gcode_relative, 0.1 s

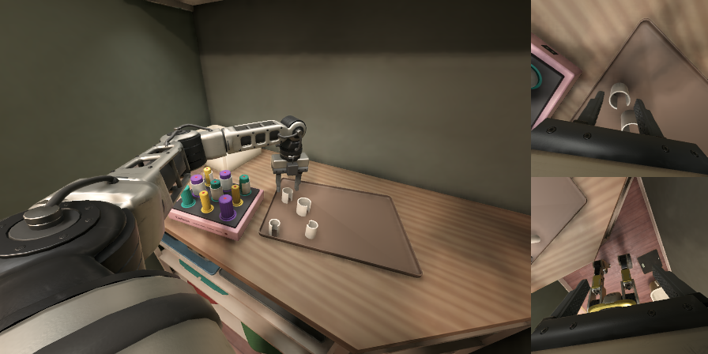R 317 -126 270, 0 0 -100, 0 -100 0, 110. L 510 349 62, 0 -1 -100, 78 -63 1, 53. Base. Head 44 34. Camera 104 62 436, 60 58 -56, 70 -72 0

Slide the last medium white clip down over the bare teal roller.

T2 G91 G1 X0.1 Y0.0 Z-6.7
